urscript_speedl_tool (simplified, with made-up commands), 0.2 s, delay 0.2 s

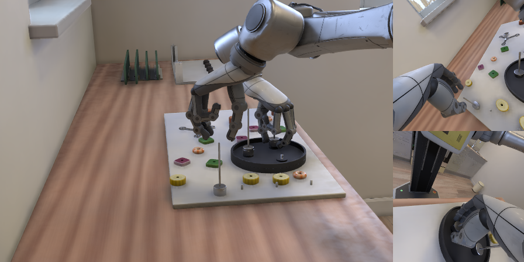R 167 430 1183, -2 100 1, 74 2 -67, 27, tips 15 29 134, 25 73 135, 7 73 135, -11 43 71. L 32 332 965, 1 100 0, 90 -1 -43, 32, tips 15 -27 134, 26 -75 136, 7 -74 135, -11 -44 71. Base. Camera 473, -1 32 95, 100 3 0

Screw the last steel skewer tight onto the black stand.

right: speedl(in_tool([0.000, -0.002, -0.001, -0.02, -0.01, -0.64]), a=5)
right: rq_move(211)
right: set_thumb([0.003, 0.007, 0.000])
right: set_index([0.000, -0.012, 0.000])
right: set_middle([0.000, -0.011, 0.000])
right: set_ring([0.000, 0.000, 0.000])
left: speedl(in_tool([0.000, 0.000, 0.000, 0.00, 0.00, 0.00]), a=5)
left: rq_move(177)
left: set_thumb([0.000, 0.000, 0.000])
left: set_index([0.000, 0.000, 0.000])
left: set_middle([0.000, 0.000, 0.000])
left: set_ring([0.000, 0.000, 0.000])
set_base([0.000, 0.000, 0.00])
